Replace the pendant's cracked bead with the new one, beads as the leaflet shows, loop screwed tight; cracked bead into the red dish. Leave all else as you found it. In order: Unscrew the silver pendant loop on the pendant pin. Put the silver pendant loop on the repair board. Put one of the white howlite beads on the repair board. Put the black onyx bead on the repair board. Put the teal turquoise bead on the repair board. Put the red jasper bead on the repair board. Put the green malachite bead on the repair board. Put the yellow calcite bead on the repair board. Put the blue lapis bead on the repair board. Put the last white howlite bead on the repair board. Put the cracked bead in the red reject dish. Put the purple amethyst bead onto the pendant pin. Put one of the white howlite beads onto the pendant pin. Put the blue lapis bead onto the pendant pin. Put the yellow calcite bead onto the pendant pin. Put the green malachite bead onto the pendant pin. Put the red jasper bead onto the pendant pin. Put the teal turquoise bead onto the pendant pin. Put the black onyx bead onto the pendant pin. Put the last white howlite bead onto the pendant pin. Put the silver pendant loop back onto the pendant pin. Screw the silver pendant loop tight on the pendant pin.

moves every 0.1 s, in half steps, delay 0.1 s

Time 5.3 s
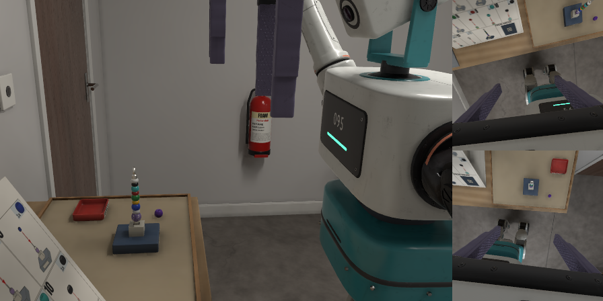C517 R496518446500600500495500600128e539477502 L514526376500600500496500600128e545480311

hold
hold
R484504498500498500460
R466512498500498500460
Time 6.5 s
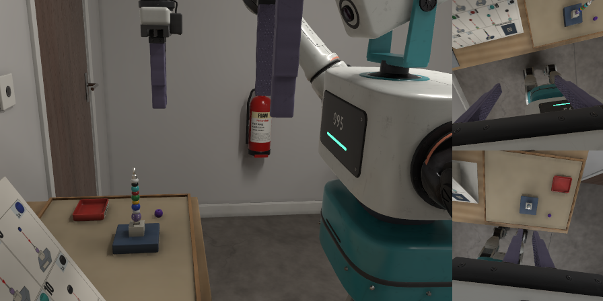C517 R467545444501600500491500600023e520487496 L515526376500600500496500600128e545481311

R445578498500498502500
R451574499500498502500
R464558498500498502500
R476538499
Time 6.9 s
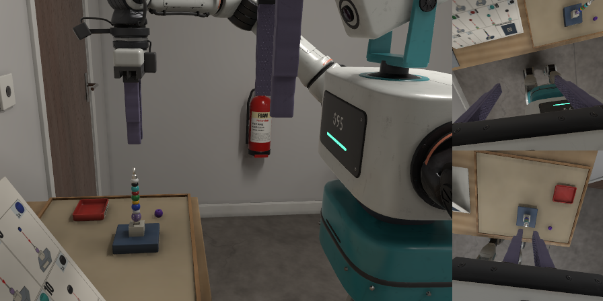C517 R456561444501600500490500599023e511494494 L514526376500600500496500600128e545481311

R490518500500498502500
hold
R500500500500500500500
hold
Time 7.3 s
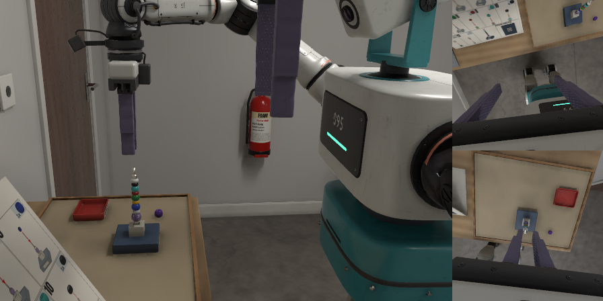C517 R454563444500600500489500599023e510495494 L515526376500600500496500600128e545481311

hold
R505510497500508500500e505494497
R509522496500516500500
R509526496502518500500
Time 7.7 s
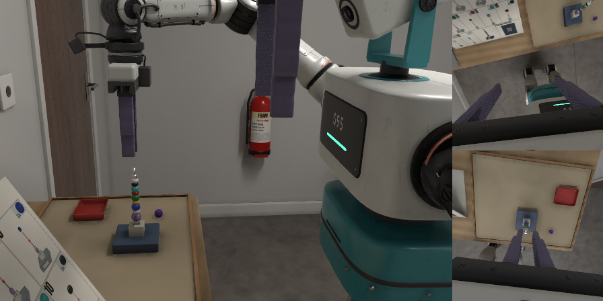C517 R455565444500600500493500600023e511495494 L515526376500600500496500600128e545481311

R509524496500518500500
R505514497500522500500
R502504498500532500500e499502504
R500500498500560502500
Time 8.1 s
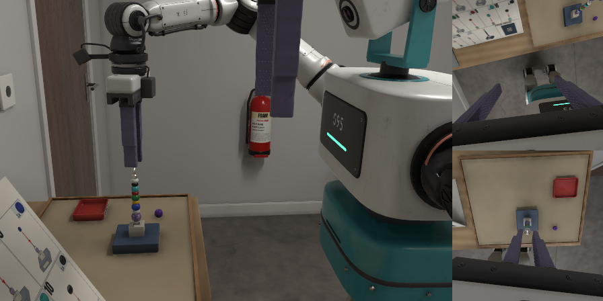C517 R457569443500600500514500599023e511495494 L515526376500600500496500600128e545481311

R500500500500588500500e499504506
R500500500500600500500
R500502502500604500500e500502502
R500500500500604502500
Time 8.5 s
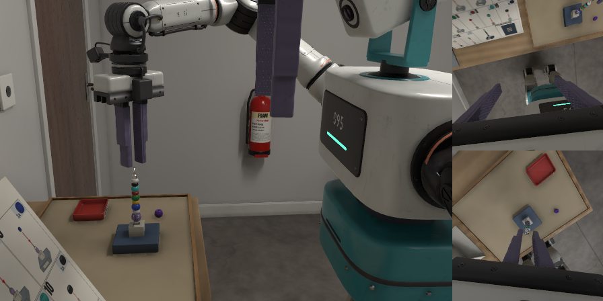C517 R457569443500600501570499572023e511495494 L514526376500600500496500600128e545480311

R500500500498600502500e499504504
R500498500498572500500
R500502500500540500500
R500516498500518500500
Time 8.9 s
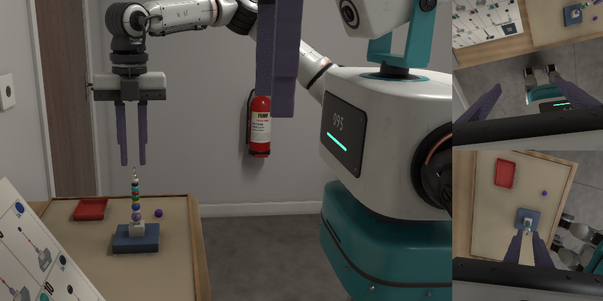C517 R457569443500600500599500514023e511495494 L514526376500600500496500600128e545481311

R500528500
R500524502
R500512500
hold
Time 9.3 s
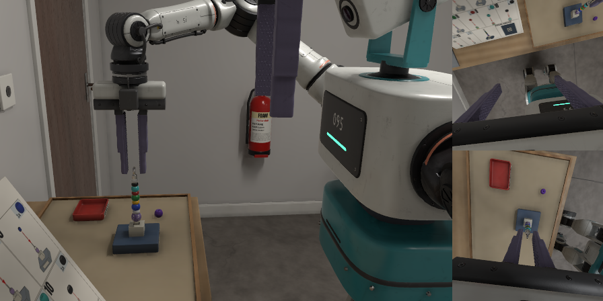C517 R457574443500600500599500512023e510496495 L514526376500600500496500600128e545481311

hold
R500500500
hold
R500500500500500500477
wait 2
